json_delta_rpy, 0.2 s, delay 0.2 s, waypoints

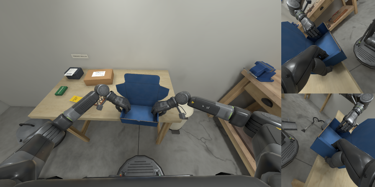R 392 -126 889, 1 6 -100, 7 100 6, 3, tips 15 41 122, 20 59 125, 4 59 123, -12 59 120, -28 58 109. L 421 110 900, 0 -1 -100, 12 99 -1, 15, tips 15 -30 124, 21 -58 126, 4 -62 125, -12 -62 122, -28 -64 109. Base. Head -1 48. Camera 71 -2 1480, 67 -1 -74, -2 -100 0

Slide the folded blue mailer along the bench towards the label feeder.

{"right": {"position": {"x": 8.5, "y": -1.0, "z": 0.2}, "rotation": {"roll": -0.4, "pitch": 0.1, "yaw": 0.0}, "grip": 0.00, "thumb": {"thumb_x": 2.5, "thumb_y": 24.0, "thumb_z": -11.4}, "index": {"index_x": 0.0, "index_y": -20.9, "index_z": -10.0}, "middle": {"middle_x": 0.3, "middle_y": -8.3, "middle_z": -4.1}, "ring": {"ring_x": 1.0, "ring_y": -3.0, "ring_z": -1.0}, "little": {"little_x": 0.1, "little_y": -0.9, "little_z": -0.3}}, "left": {"position": {"x": 7.6, "y": 0.3, "z": 0.4}, "rotation": {"roll": 0.0, "pitch": -0.1, "yaw": 0.3}, "grip": 0.04, "thumb": {"thumb_x": 0.1, "thumb_y": -6.4, "thumb_z": 0.0}, "index": {"index_x": 0.2, "index_y": 0.9, "index_z": -0.6}, "middle": {"middle_x": 0.0, "middle_y": 9.2, "middle_z": 0.1}, "ring": {"ring_x": 0.0, "ring_y": 8.2, "ring_z": 0.1}, "little": {"little_x": -0.1, "little_y": 10.0, "little_z": 0.0}}, "base": {"forward": 0.0, "left": 0.5, "turn_left": 0.0}}
